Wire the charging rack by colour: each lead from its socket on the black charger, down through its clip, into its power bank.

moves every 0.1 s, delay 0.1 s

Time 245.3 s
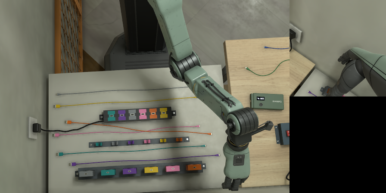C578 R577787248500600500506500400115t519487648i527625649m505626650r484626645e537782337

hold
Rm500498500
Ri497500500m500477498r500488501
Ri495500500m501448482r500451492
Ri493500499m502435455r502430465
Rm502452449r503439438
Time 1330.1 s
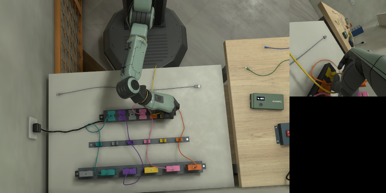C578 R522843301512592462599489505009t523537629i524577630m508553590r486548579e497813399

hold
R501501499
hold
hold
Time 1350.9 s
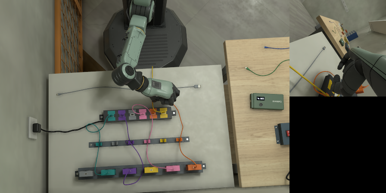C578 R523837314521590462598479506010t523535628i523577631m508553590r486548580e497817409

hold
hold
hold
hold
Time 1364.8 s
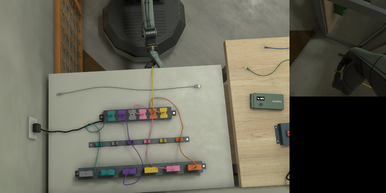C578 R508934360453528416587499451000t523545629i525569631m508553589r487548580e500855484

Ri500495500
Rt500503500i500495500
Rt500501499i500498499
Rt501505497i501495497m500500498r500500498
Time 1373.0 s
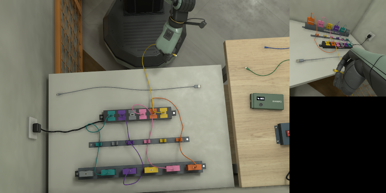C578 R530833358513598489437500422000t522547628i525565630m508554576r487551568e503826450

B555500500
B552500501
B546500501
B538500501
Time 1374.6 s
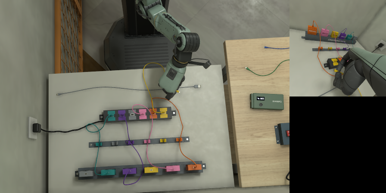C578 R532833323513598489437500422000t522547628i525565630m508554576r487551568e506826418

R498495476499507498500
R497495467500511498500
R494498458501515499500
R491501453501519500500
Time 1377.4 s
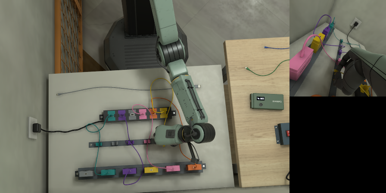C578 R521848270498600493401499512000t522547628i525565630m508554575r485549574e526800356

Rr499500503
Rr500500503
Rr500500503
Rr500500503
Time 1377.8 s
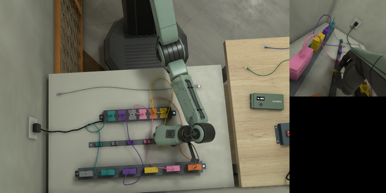C578 R521848270498600493401499512000t522547628i525565630m508554575r484549578e526800356

Rr500500504
Rr501498500
Rr501501504
Rr501501504
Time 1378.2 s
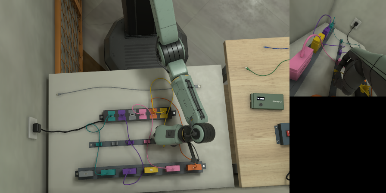C578 R521848270498600493401499512000t522547628i525565630m508554575r485548580e526800356

Rr500500504
Rr499501504
Rr499501504
hold
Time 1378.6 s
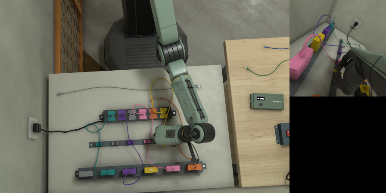C578 R521848270498600493401499512000t522547628i525565630m508554575r484550586e526800356

Rr500501504
Rr500501504
hold
Rr500501504
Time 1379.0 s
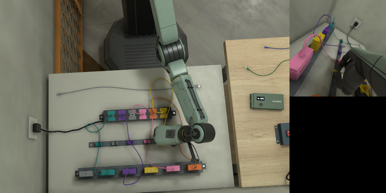C578 R521848270498600493401499512000t522547628i525565630m508554575r484551591e526800356

Rr500502504
hold
Rr501497500
Rr501499501
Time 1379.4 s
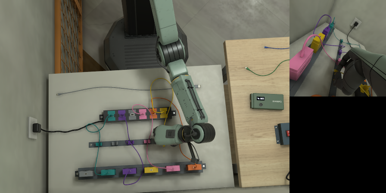C578 R521848270498600493401499512000t522547628i525565630m508554575r485551594e526800356

Rr500502504
Rr500502504
Rr500502504
Rr500502504
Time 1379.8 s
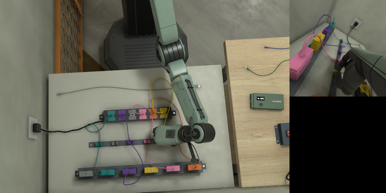C578 R521848270498600493401499512000t522547628i525565630m508554575r485553598e526800356

Rr500502504
Rr500502504
hold
hold
Rr501497500
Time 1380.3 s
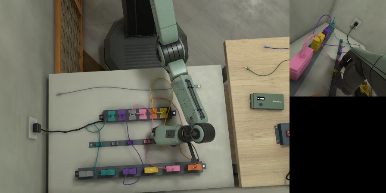C578 R521848270498600493401499512000t522547628i525565630m508554575r485555603e526800356

Rr500500502
hold
Rr500502503
hold
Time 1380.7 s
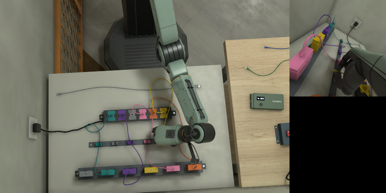C578 R521848270498600493401499512000t522547628i525565630m508554575r485555606e526800356

Rr500500502
Rr500500502
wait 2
Rr500497500
Rr500503504
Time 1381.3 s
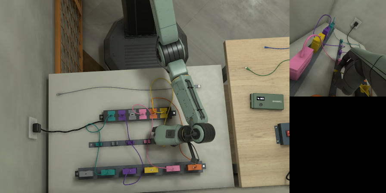C578 R521848270498600493401499512000t522547628i525565630m508554575r485555608e526800356

hold
Rr500503504
Rr501504504
hold
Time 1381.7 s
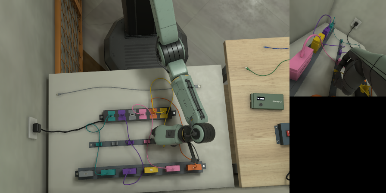C578 R521848270498600493401499512000t522547628i525565630m508554575r485559614e526800356

Rr500504504
Rr500504503
hold
hold
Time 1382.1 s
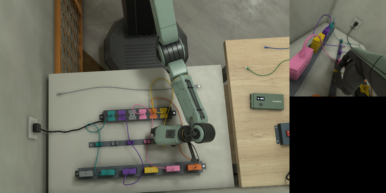C578 R521848270498600493401499512000t522547628i525565630m508554575r485563617e526800356

R500503498500501500500
R501508496501502500500
R501510495501503499500
R501510495
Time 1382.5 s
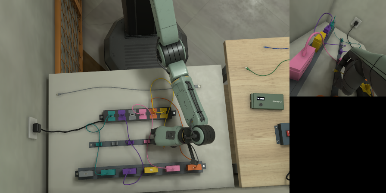C578 R521851269498600494401499515000t522547628i525565630m508554575r485564617e526798354

R500509497500501499500
R500507499
R500506500
R501506500500500500500
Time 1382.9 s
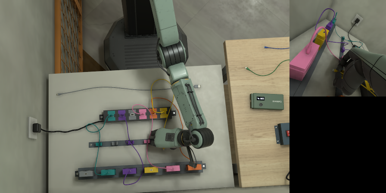C578 R521855268499600494401500516000t522547628i525565630m508554575r485564617e526797353

R500505500
R499504500
R499503500
R499502500
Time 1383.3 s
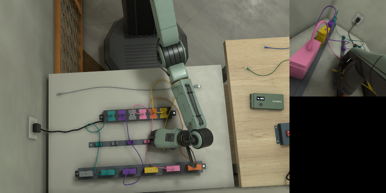C578 R521857268499600495401500516000t522547628i525565630m508554575r485564617e526797353

hold
R500501500
hold
hold
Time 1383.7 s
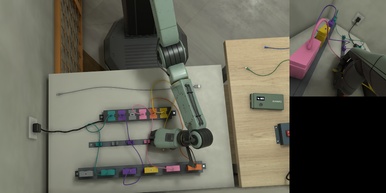C578 R521857268499600495401500516000t522547628i525565630m508554575r485564617e526797352

R500499500502500500500
R500499500504500499500
R499500500505500499500
R498501500505500499500
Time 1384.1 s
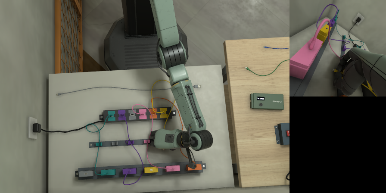C578 R521857268500600500401500516000t522547628i525565630m508554575r485564617e526794350

R497500499
R496499500501501500500
R496499500500501500500
hold
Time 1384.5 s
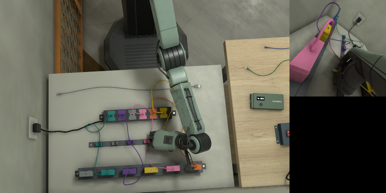C578 R519857268500600502401500517000t522547628i525565630m508554575r485564617e526793348

R499501500
hold
hold
hold
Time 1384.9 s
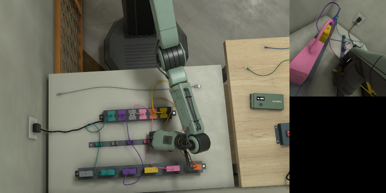C578 R519857268500600502401500517000t522547628i525565630m508554575r485564617e526793349

Rt501502499i500498499m500499513r501485467
Rt502506497i501495497m500499510r501485462
Rt502509496i501492496m500500504r502490469
Rm500500496
Rr500500496
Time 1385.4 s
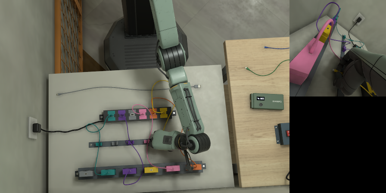C578 R519857268500600502401500517000t522547628i525564630m508553582r487549580e526793349

Rm500500496r500500496
Rm500500496
Rr500500496
Rm500501497r500500497
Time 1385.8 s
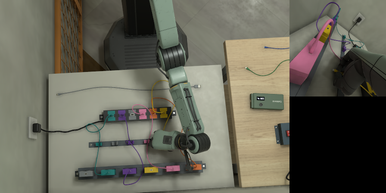C578 R519857268500600502401500517000t522547629i525564630m508553578r487549576e526793349

Rr500500497
Rr500501497
hold
Rr500501497
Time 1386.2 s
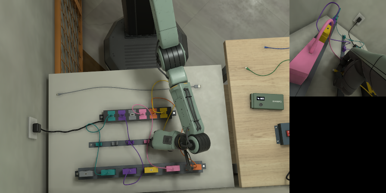C578 R519857268500600502401500517000t522547629i525564630m508554576r486549572e526793349

R499499497497501500500
R498498495494502501500r500501497
R497498494492503502500
R497499492491503502500
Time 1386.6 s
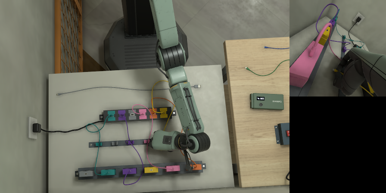C578 R518857267499600496402500519000t522547629i525564630m508554576r486550569e525794350

R497497491487503502500r500501499
R498495491484504503500
R497494491481505505500
R497492491479505506500
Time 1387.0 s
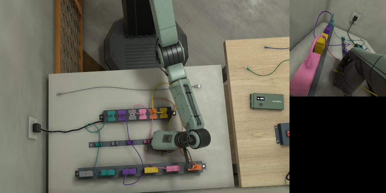C578 R517855261494597475403500525000t522547629i525564630m508554576r486552568e525799355

R498490493478505506500
R498487494476505507500
R498484494475505509500
R498481494475505510500
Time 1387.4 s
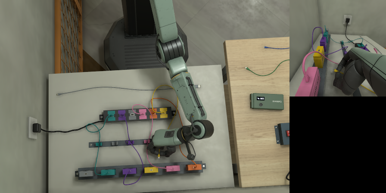C578 R515849257482581445405500532000t521547629i525564630m508554576r486552568e526805363

R498476493476502512500
R497471493478499515500
R496466493482497519500
R496464493486495521500
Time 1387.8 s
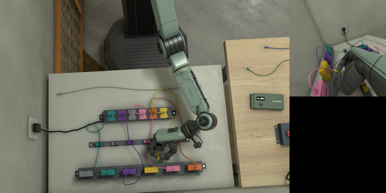C578 R513836253467552421406493534000t521547629i525564630m508554576r486552568e527808368

R496465493492492523500
R496469495497489525500
R495477497502485525500
R495484498506481525500
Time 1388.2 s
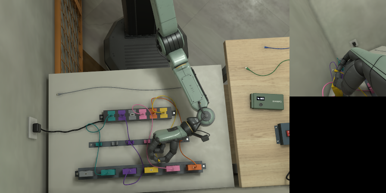C578 R512820249466532411411458519000t521547629i525564630m508554576r486552568e523813375

R497487499508479525500
R498487499508479524500
R498490498510479523500
R497493498512480521500
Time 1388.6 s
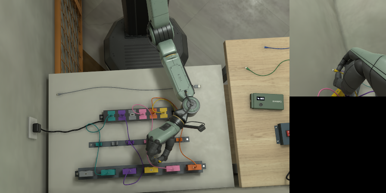C578 R512814248483536408431429485000t521547629i525564630m508554576r486552568e514820389

R497495499511484517500
R497497499508488514500
R497499499507489512500
R497498499507490511500
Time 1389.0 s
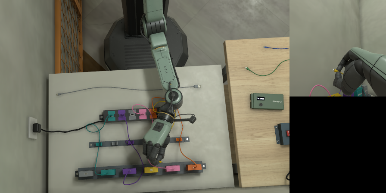C578 R511813248492546412451421463000t521547629i525564630m508554576r486552568e509822395

R497498499506492510500
R498498499505493508500
R499499499504494508500
R499499499504494508500
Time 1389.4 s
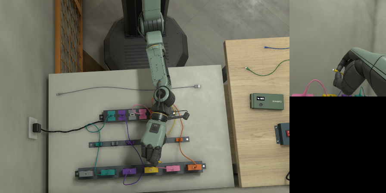C578 R511813248495553416470419450000t521547629i525564630m508554576r486552568e507823396

R499499499504494508500
R499499498503494508500
R499499498502494508500
R500499499502493508500
